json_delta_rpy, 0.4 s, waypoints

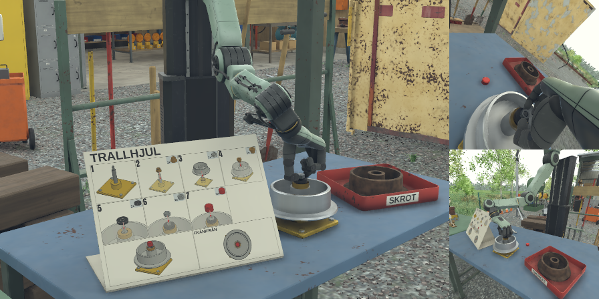R 593 105 124, 0 4 -100, -43 90 4, 12, tips 22 34 128, 24 79 131, 8 52 90, -13 48 79. Base. Camera 2029 -529 614, -93 27 -25, 28 96 0

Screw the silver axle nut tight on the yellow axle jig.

{"arm": {"position": {"x": -2.0, "y": 0.8, "z": 1.2}, "rotation": {"roll": -0.3, "pitch": 0.9, "yaw": 21.1}, "thumb": {"thumb_x": 0.0, "thumb_y": 0.0, "thumb_z": 1.0}, "index": {"index_x": 0.0, "index_y": -0.1, "index_z": 0.0}, "middle": {"middle_x": 0.0, "middle_y": 0.0, "middle_z": 0.1}, "ring": {"ring_x": 0.0, "ring_y": 0.0, "ring_z": 0.1}}}
